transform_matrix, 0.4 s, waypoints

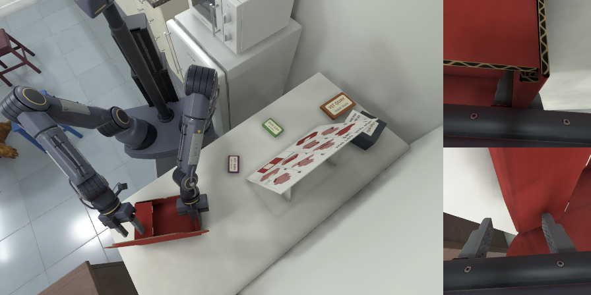R 539 -143 84, 59 19 -78, 7 95 29, 62. L 552 86 23, 57 -3 -82, 6 100 0, 9. Base. Camera 670 210 920, -41 3 -91, 21 97 -6
right matrix: -0.803 0.075 0.591 0.539 0.232 0.953 0.194 -0.143 -0.549 0.292 -0.783 0.084; gripper: 0.062
left matrix: -0.821 0.058 0.568 0.552 0.046 0.998 -0.034 0.086 -0.569 -0.002 -0.823 0.023; gripper: 0.009
base: 0.000 0.000 0.000

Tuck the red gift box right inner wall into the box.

right matrix: -0.812 0.078 0.578 0.541 0.153 0.985 0.081 -0.122 -0.563 0.155 -0.812 0.075
left matrix: -0.807 0.057 0.587 0.554 0.044 0.998 -0.035 0.085 -0.588 -0.003 -0.809 0.018; gripper: 0.008
